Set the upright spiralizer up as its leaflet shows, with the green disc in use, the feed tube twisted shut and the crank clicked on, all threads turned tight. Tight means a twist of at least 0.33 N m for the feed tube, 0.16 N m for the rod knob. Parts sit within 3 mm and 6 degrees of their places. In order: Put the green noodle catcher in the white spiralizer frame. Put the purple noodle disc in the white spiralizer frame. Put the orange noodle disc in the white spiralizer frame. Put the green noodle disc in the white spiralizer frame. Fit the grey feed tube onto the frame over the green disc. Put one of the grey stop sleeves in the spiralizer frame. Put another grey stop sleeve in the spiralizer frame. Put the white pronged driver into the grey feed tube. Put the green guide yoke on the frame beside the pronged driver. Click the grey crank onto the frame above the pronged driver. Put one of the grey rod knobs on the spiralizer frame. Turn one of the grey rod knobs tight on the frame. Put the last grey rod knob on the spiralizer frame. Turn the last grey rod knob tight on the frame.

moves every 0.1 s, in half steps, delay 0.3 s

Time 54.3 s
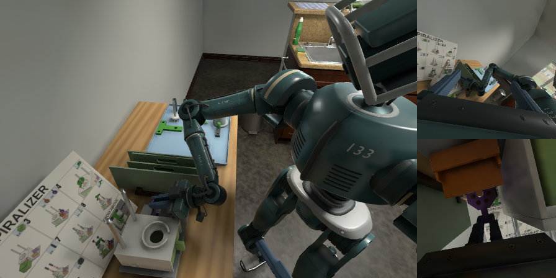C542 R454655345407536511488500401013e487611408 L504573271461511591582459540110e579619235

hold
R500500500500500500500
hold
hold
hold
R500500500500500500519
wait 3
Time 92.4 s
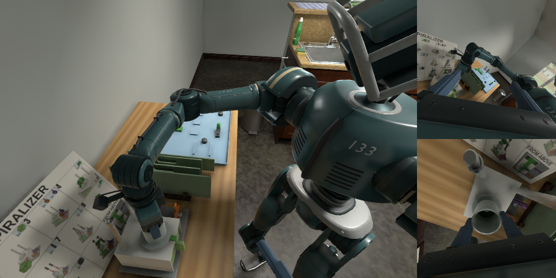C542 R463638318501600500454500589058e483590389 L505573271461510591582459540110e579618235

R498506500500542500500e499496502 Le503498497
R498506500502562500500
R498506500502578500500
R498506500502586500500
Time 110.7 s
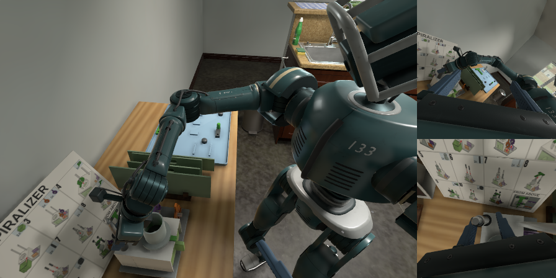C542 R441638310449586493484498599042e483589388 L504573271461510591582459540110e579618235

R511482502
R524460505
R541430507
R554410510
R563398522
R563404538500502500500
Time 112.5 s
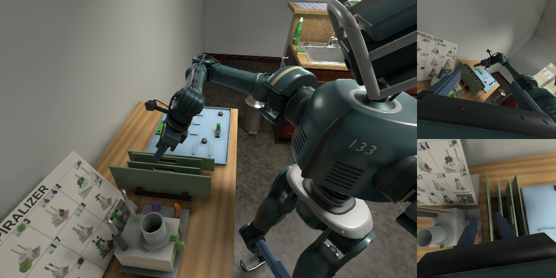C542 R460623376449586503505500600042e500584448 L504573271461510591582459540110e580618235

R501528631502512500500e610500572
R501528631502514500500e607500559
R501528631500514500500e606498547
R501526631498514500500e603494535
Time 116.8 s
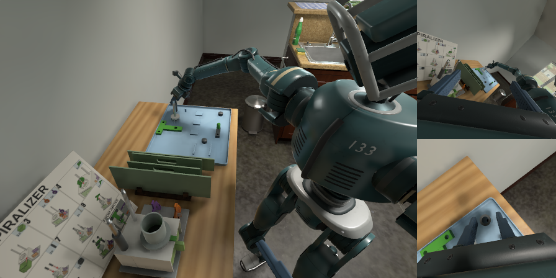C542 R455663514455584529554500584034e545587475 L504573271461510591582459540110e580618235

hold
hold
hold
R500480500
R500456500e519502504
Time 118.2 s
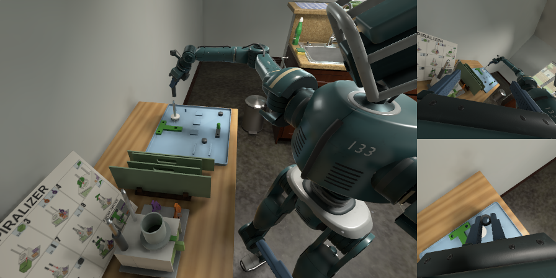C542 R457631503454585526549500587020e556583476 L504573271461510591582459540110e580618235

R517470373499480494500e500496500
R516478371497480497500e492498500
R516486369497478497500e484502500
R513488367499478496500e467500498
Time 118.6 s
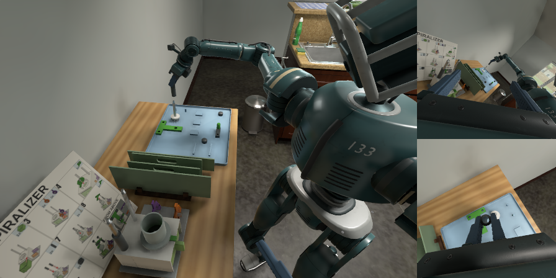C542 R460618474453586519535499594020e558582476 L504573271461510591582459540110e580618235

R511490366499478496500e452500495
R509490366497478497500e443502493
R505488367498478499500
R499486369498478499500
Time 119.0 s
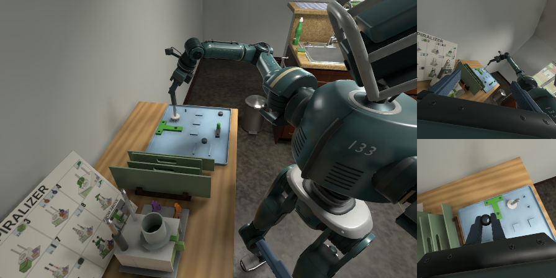C542 R462615446452587511521499598020e552582476 L504573271461510591582459540110e580618235

R497486369498478500500
R493484370498478500500
R491482370500480500500
R489478371498480500500
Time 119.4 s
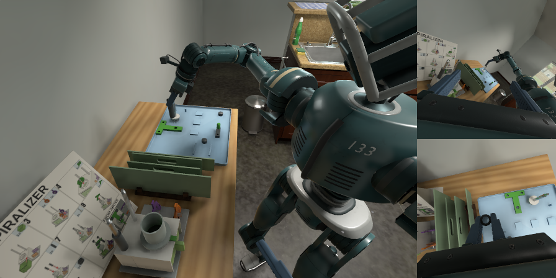C542 R462612422452588503507500600020e535582472 L504573271461511591582459540110e580618235

R490474373499478502500
R488472373499478502500e403496421
R486470374499478502500e411488410
R482468375499480502500
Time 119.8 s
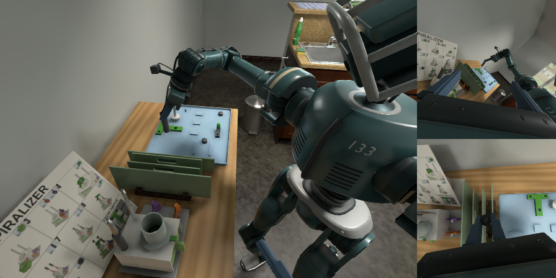C542 R460608394452587495492500600020e512584459 L504573271461511591582459540110e580618235

R478468376499480504500
R474466377497480505500
R471468377497478505500
R464468385499480504500
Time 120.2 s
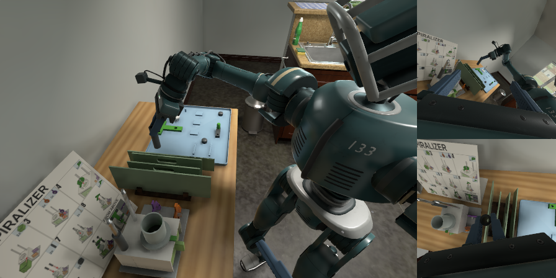C542 R456602367452587488476501597020e494581439 L504574271461511591582459540110e580618235

R463474396499482504500
R465486414497486505500
R472500435497488505500
R483514463
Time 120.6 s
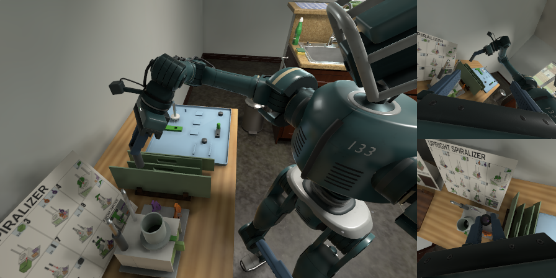C542 R449594339452585480461500592020e485578418 L504573271461511591582459540110e580618235

R493522487
R498516499
hold
hold
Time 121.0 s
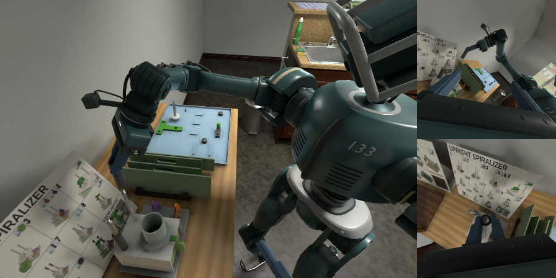C542 R445596329451584476456500590020e484579411 L504573271461510591582459540110e580618235

hold
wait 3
R498502500
R498508500
R498512500
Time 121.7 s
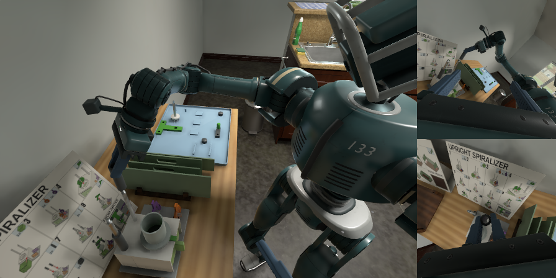C542 R445597329451584476456500590020e484579411 L504573271461510591582459540110e580618235

R498512500502498500500
R498510500
R498510499
R498512499
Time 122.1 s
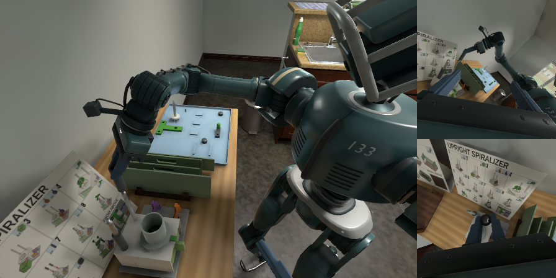C542 R444599330451584476456499590020e484580411 L504573271461510591582459540110e580618235

R500512500
R500512502
R500512500
R500512500
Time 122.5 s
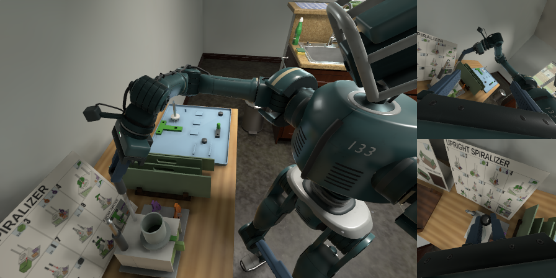C542 R444602329452584477455499589020e484581411 L504573271461510591582459540110e580618235

R500510500
hold
hold
hold
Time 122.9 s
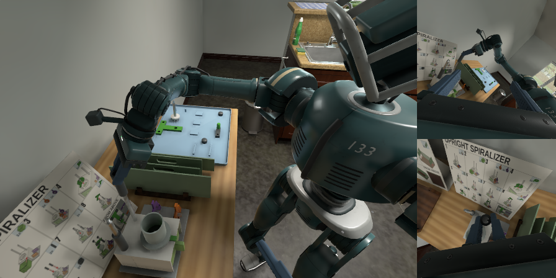C542 R444604330452584477455499589020e484582412 L504573271461510591582459540110e580618235

R500518500
R500542500
R500568500e501522512
R500580498
R500588500500502498500
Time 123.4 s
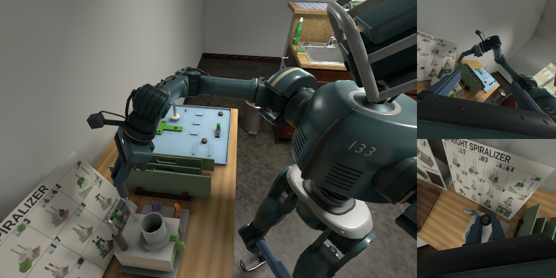C542 R444610330451584477455499589020e484584413 L504573271461510591582459540110e580618235

R500586500
R500578500
R500564498
R500544498498500500500
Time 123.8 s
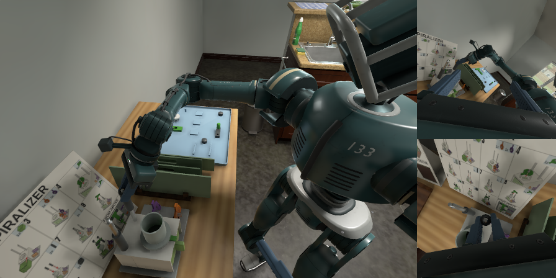C542 R444626330452585477456499590020e485591415 L504573271461511591582459540110e579619235

R500528498
R500518498
R500514498
hold
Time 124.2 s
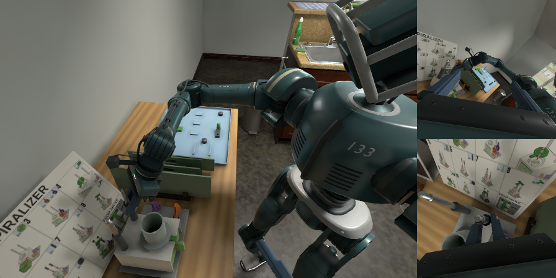C542 R444637330452584477456500590020e485596416 L504573271461511591582459540110e579619235

hold
hold
R500500498500500500523
hold
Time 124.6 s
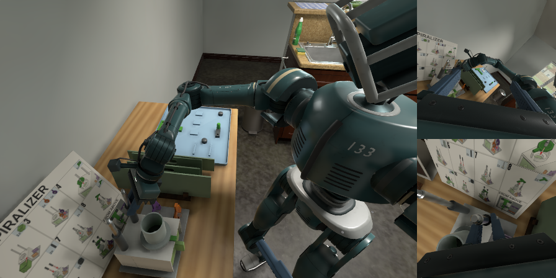C542 R444639330452584477456499590020e485597416 L504573271461511591582459540110e579619235

hold
hold
hold
hold
hold
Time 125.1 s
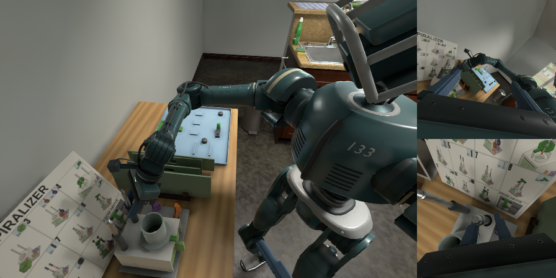C542 R444639329452584477456499590042e485596415 L504573271461510591582459540110e579619235

hold
R510482506
R520464516
R535444533500502500500
R540440556500508498500
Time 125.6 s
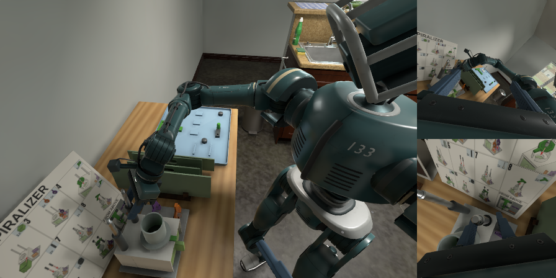C542 R445636330452584477456499590043e485596416 L504573271461510591582459540110e579619235

R532460589501516494500
R518492619500524492493
R511512631500528490500
R509518633500528490500
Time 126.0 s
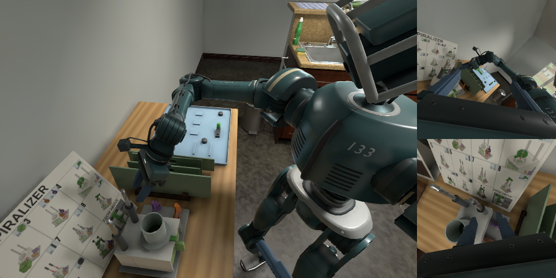C542 R452627341452585479461501592043e488592426 L504573271461510591582459540110e579619235

R508518634502530489500e567486597
R507516632502530491500e570480586
R507516632501530494500e579480580
R507518632501530494500
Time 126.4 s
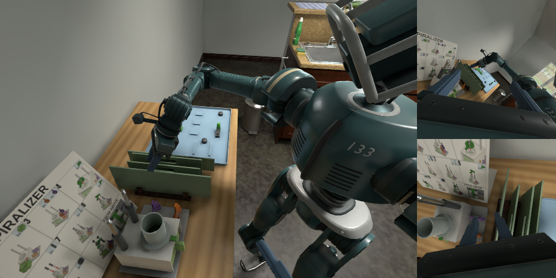C542 R454629370454588488481503598036e500590447 L504573271461510591582459540110e579618235

R507518630501530494500
R509516630501528494500
R507516630503528495500
R507516632503530495500
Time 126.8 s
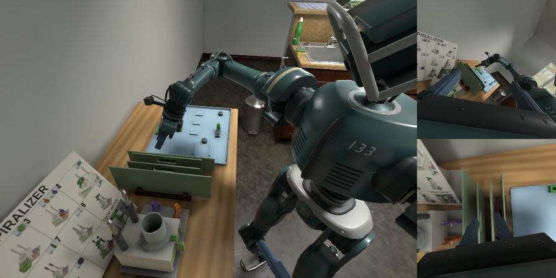C542 R456633398457590498504504600036e518585463 L504573271461510591582459540110e580618235

R507516630501530498500e577484531
R507514630501530498500e572488524
R507514630502530500500e563482516
R507516630502530500500e556478511
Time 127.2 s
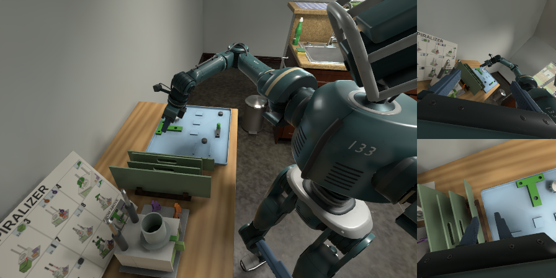C542 R458637429460591509527502596036e535580472 L504573271461510591582459540110e580618235

R507516630502530500500e545488508
R505514631502530501500
R505514624502530501500
R505514614504526501500
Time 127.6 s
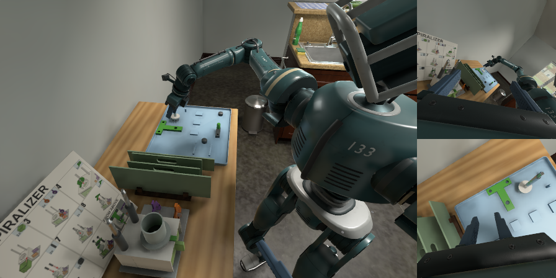C542 R460639454464592517546501589036e547577475 L504573271461510591582459540110e580618235

R504510596503522503500
R504508577503518503500e511504502
R503506557502512501500
R503504536502508500500
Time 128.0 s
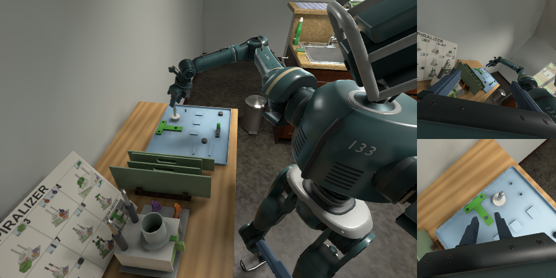C542 R462642481467590526563501578036e552575475 L504573271461510591582459540110e580618235

R502502516
hold
hold
hold
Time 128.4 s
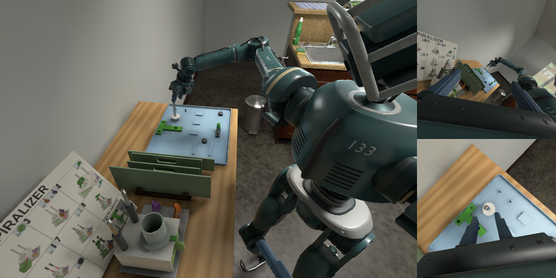C542 R462643487468590529567500574036e552576475 L504573271461511591582459540110e580618235

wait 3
R495512505
R488524511
R483536514500502502500
R483542514
R483542514
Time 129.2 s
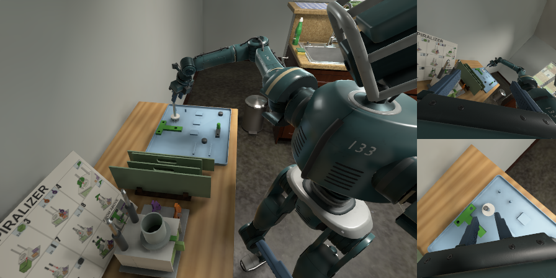C542 R462645488468590529567500574036e551576475 L504573271461510591582459540110e580618235

R484538512498500500500
R490530509
R494520508
hold
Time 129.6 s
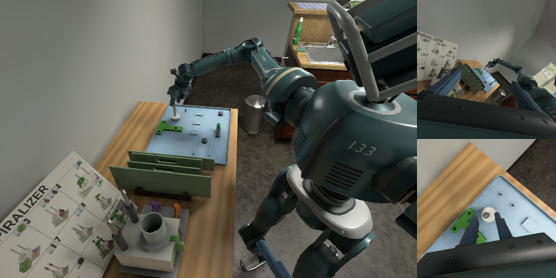C542 R458653491468590530567500574036e545578474 L504573271461510591582459540110e580618235

R498502500
hold
R500500500500500500465
hold
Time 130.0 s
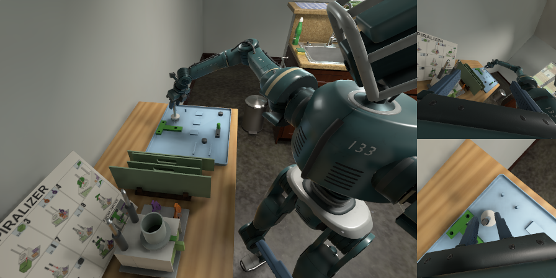C542 R457657492467590529567500574036e544578474 L504573271461510591582459540110e580618235

hold
hold
hold
hold
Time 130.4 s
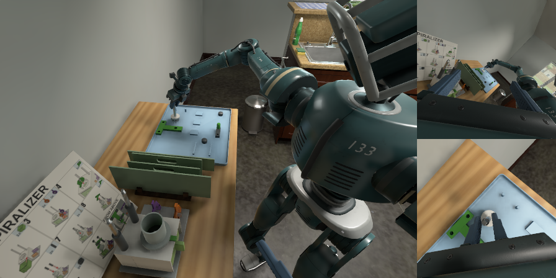C542 R457657492467590529567500574015e544578474 L504573271461510591582459540110e580618235

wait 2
R500480500
R501458496
R506436480500494500500
R510428456500488498500e526494504
R518442422501480494500e528496504
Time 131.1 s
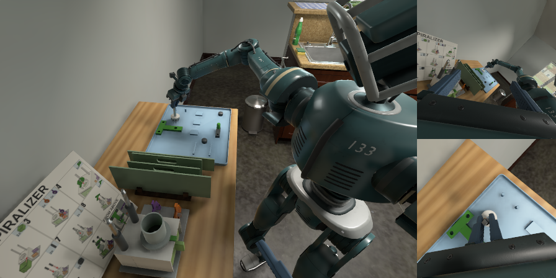C542 R457654492467590529567500574013e545578474 L504573271461511591582459540110e580618235

R523462390500474492500e517496502
R527472374498470492500e513494501
R529472372498468492500e502498500
R531474371498468492500e494502499
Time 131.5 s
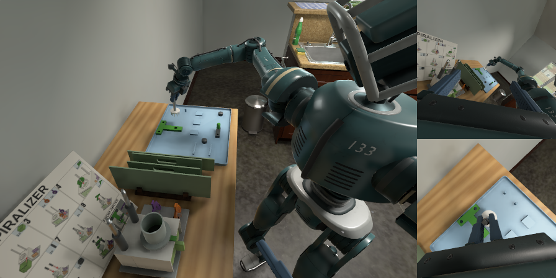C542 R459641480467591525559499581013e550576475 L504573271461511591582459540110e580618235

R529474372496468493500e483504498
R529474372497466495500e474506496
R527474372499466494500e462510495
R524472369497466495500e447518492
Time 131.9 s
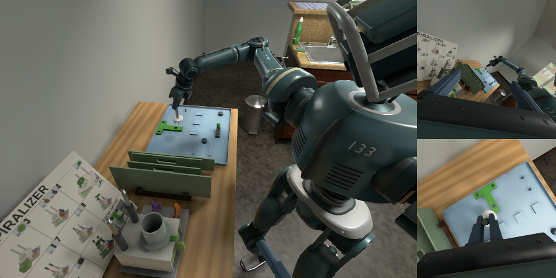C542 R466635449467593515537498593013e550576475 L504573271461510591582459540110e580618235

R520474370497468495500
R514472371498468499500
R512474372498466499500
R508472371498466499500
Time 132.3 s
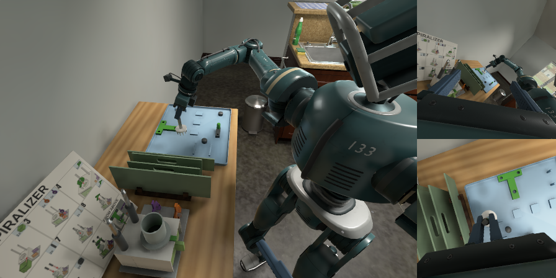C542 R470629425467594507516498599013e539579473 L504573271461510591582459540110e580618235

R506470371496466499500
R502470370496466501500
R500470370497466503500
R498470371497466503500
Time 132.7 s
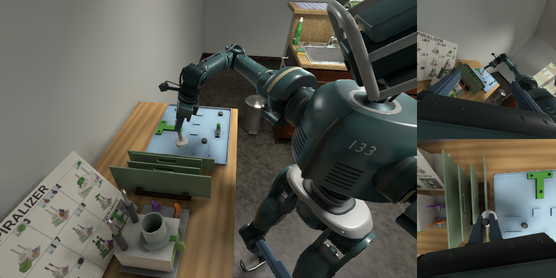C542 R472623397468595498491500600013e518584464 L504573271461511591582459540110e580618235

R498470371497466503500
R496468371497466505500e426498397
R491468370495466505500
R486468372495466505500
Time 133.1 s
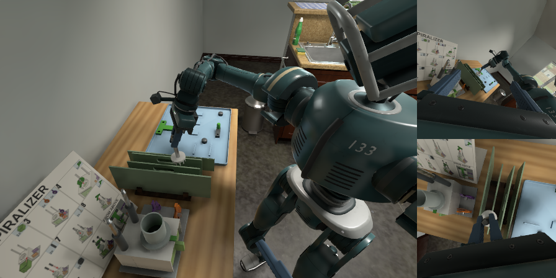C542 R471616366469594486464502593013e497588444 L504573271461511591582459540110e580618235

R480470373495466505500
R475470380496468507500
R471474390496472507500
R472486410496476507500
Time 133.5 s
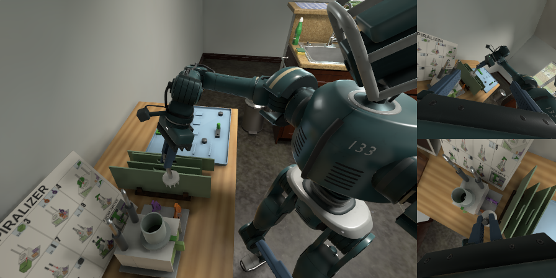C542 R469610342470593478444502583013e486586421 L504573271461511591582459540110e580618235

R475502430496482507500
R484516461497490505500
R492522485498496500500
R496516499
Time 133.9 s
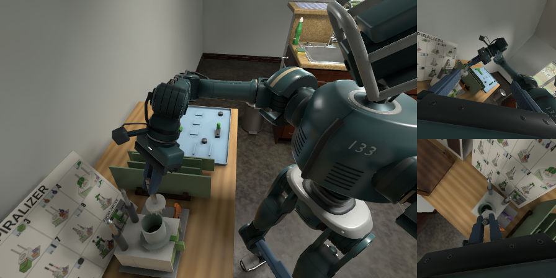C542 R464606320471591470429500570013e483585404 L504573271461511591582459540110e580618235

hold
hold
hold
hold
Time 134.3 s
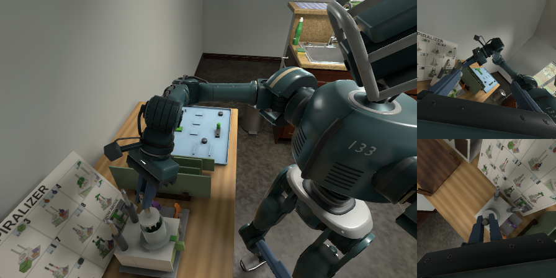C542 R462610316471590468427500568013e483586404 L504573271461510591582459540110e580618235

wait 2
R502502500
R502506501
R502510501
R500512502
R500512502502498501500
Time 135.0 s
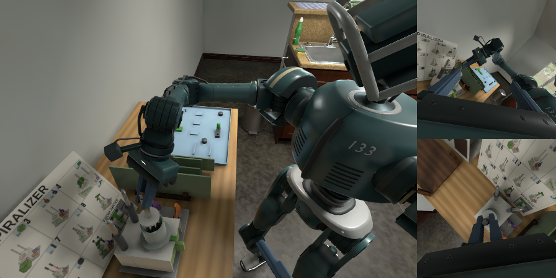C542 R462611316471590468427500568013e483587404 L504573271461510591582459540110e580618235

R500510502
R502510500500500500500
R500512500
R500512500
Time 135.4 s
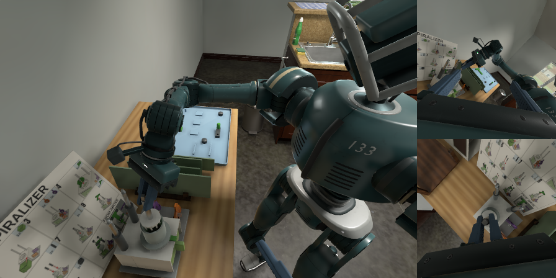C542 R462613317471591469426499567013e483588404 L504573271461510591582459540110e580618235

R500512500
R500512500
R500512500
R500510500
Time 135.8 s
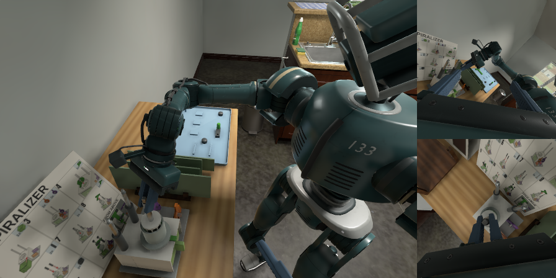C542 R462616317471590469426500568013e483589405 L504573271461510591582459540110e580618235

R500510500
R500508500
hold
hold
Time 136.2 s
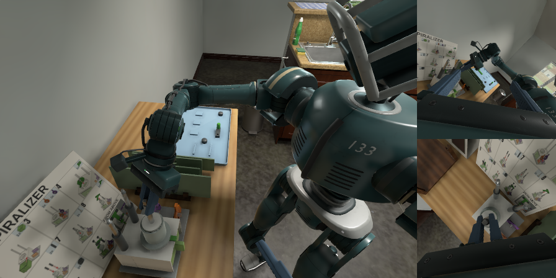C542 R462618317471591469426500568013e483590405 L504573271461510591582459540110e580618235

R500502500
R500516500
R500532500
R500544500
R500544498498500500500
